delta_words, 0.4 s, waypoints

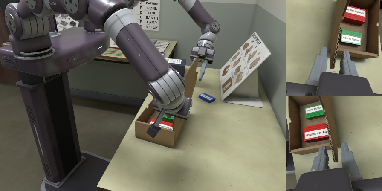R 103 373 548, 23 75 62, 91 5 -41, 26. L 227 372 834, -30 76 -58, -91 -5 41, 26. Base. Camera 549, 1 49 87, 100 -1 0

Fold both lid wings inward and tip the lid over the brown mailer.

R near 1 close 26 L right 0 close 26 B500500500
